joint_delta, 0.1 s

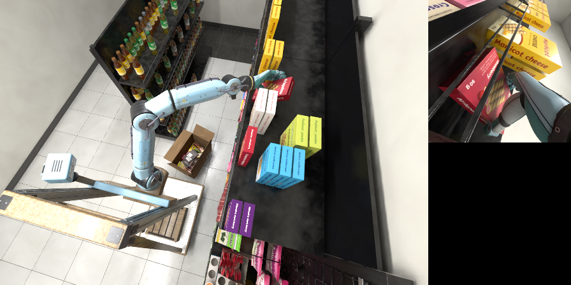R joints 14 22 -42 77 -17 10 -48, 656 -648 1687, -14 -96 -26, 99 -15 1, 96, tips 15 -15 121, 21 109 122, 4 101 126, -13 101 122, -28 100 105. Torso joints 897. Camera 46 -499 2352, 38 10 -92, 24 -97 -1

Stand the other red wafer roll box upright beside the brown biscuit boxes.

R366519329567469383528494t497506501i500495502m500489500r500497500l500500499
